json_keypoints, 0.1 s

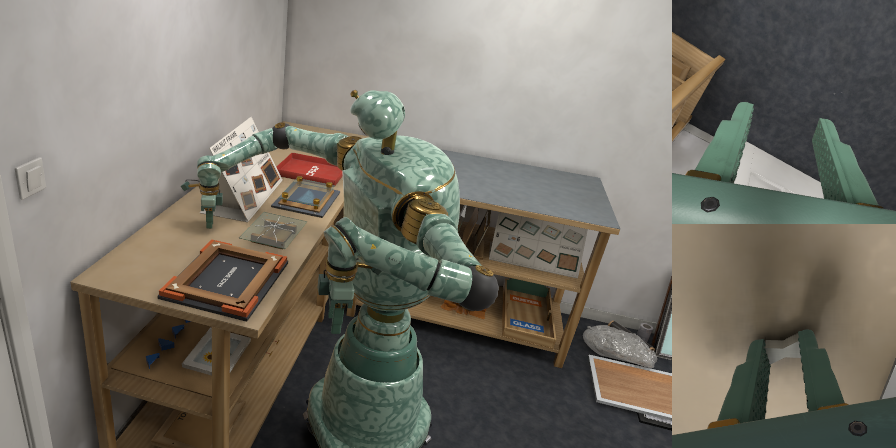R 502 -460 18, -1 0 -100, -25 -97 0, 23. L 371 410 208, 1 0 -100, 25 97 0, 46. Base. Camera 800 1340 978, -36 -81 -46, -93 35 9
{"right": {"points": [502.7, -459.7, 138.0, 507.3, -438.9, 18.0, 496.5, -480.5, 18.0]}, "left": {"points": [369.8, 409.4, 328.5, 379.1, 441.6, 208.6, 362.9, 377.7, 208.3]}, "base": [0.0, 0.0, 0.000]}

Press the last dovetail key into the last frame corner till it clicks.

{"right": {"points": [502.4, -460.5, 142.5, 504.2, -450.8, 22.5, 499.2, -470.2, 22.5]}, "left": {"points": [369.8, 409.4, 328.4, 379.1, 441.6, 208.6, 363.0, 377.7, 208.3]}}
